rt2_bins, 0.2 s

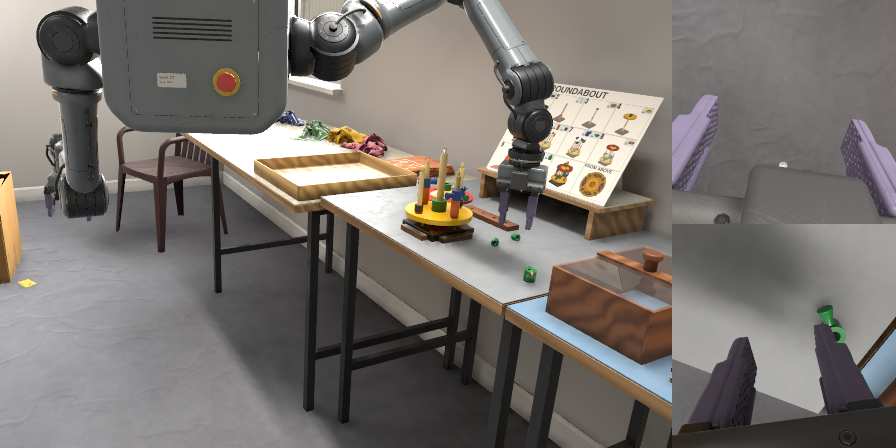R 2 -652 912, 0 0 -100, -47 -88 0, 44. L 479 454 754, 21 11 -97, 1 -99 -11, 94. Base. Camera -1173 -177 1300, 94 -7 -32, -6 -100 4

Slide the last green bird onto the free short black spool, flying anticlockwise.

0 102 117 109 128 127 150 128 128 128 128 128 128 128 0 128 128 128
